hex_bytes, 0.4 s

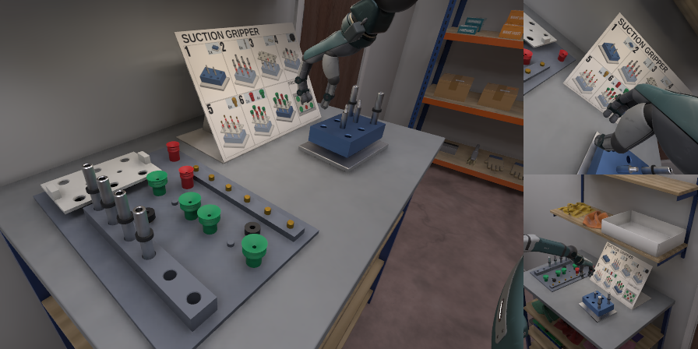R 122 200 616, 0 100 0, -67 0 74, 33, tips 15 23 125, 24 70 125, 7 70 126. Base. Camera 365, 3 54 84, 100 -5 0

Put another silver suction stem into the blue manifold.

CA77698467F080C596A96800800800800800800800800800800800800
